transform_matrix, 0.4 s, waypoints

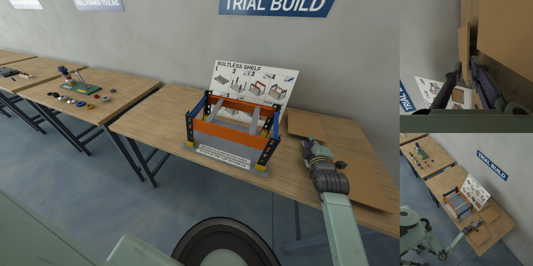R 806 -276 42, 98 -1 -21, -21 0 -98, 20. Base. Head 23 45. Camera 231 32 501, 66 28 -70, 39 -92 0
matrix: -0.013 -0.208 0.978 0.806 -1.000 0.003 -0.012 -0.276 0.000 -0.978 -0.208 0.042; gripper: 0.020
base: 0.000 0.000 0.000
head: 0.400 0.779

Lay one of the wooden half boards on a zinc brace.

matrix: -0.013 -0.215 0.976 0.850 -1.000 0.001 -0.013 -0.277 0.002 -0.977 -0.215 0.029
head: 0.398 0.779
